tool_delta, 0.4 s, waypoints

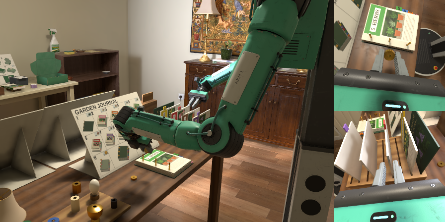R 154 463 1647, -48 47 -74, -84 -1 54, 17. L -66 487 1084, 31 78 54, 87 1 -50, 24. Base. Camera 612, 1 29 96, 100 -3 0

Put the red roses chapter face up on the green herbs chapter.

R501500546 L500500500500500500477 B500500500
